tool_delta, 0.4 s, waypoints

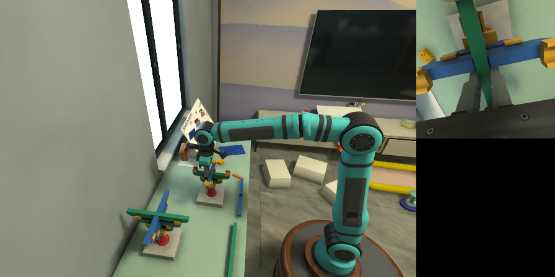R -17 736 798, 0 100 0, -20 0 -98, 15. Camera 1639, -1 56 83, 100 2 0

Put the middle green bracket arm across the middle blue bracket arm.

R500500501500500499512
